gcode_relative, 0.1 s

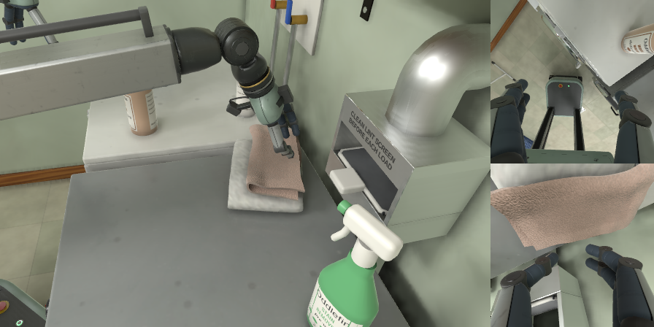R 656 -692 133, 34 -35 -87, 90 40 18, 40, tips 0 -29 146, 12 28 147, -12 28 147. L 554 -71 218, 0 0 -100, 0 -100 0, 126, tips 0 75 145, 12 -74 147, -12 -74 147. Camera 102 -891 563, 67 36 -65, 51 -86 5

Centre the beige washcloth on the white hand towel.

T1 G91 G1 X-8.7 Y-6.8 Z-0.5 A0.0 B1.1 C0.3 S44.7
